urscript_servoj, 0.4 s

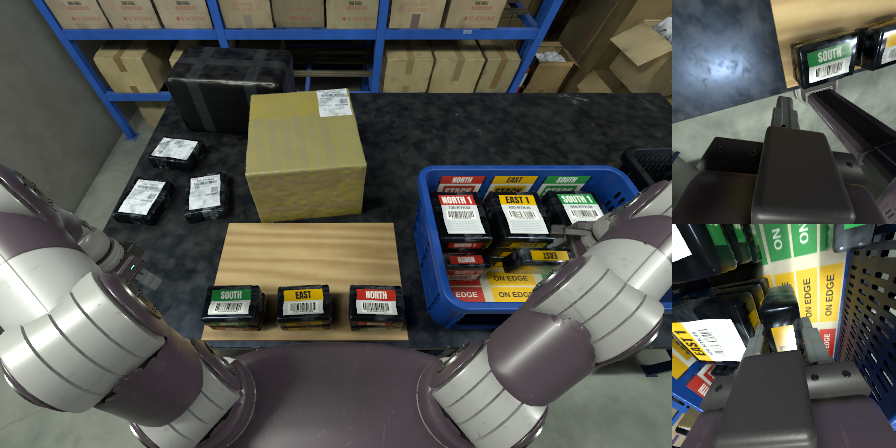R joints 52 51 18 67 14 39 27, 405 -578 193, 18 2 -98, -98 0 -18, 48. L joints 49 15 47 84 14 44 -82, 313 424 236, 2 -22 -97, -37 -91 20, 0. Torso joints 820. Base. Head 0 55. Camera 15 -1 905, 57 0 -82, 0 -100 0
servoj([0.9122, 0.8911, 0.3211, 1.1701, 0.2444, 0.6771, 0.4742]) # right
rq_move(126) # right
servoj([0.8608, 0.2696, 0.8138, 1.4713, 0.2403, 0.7605, -1.4231]) # left
rq_move(255) # left
set_torso([0.820])
set_base([0.000, 0.000, 0.0000])
set_head([0.0017, 0.9628])

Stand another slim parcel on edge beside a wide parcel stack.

servoj([0.8904, 1.0981, 0.3230, 1.0315, 0.2714, 0.6015, 0.4624]) # right
rq_move(139) # right
servoj([0.8622, 0.2689, 0.8144, 1.4721, 0.2403, 0.7597, -1.4246]) # left
set_base([0.000, 0.000, 0.0001])
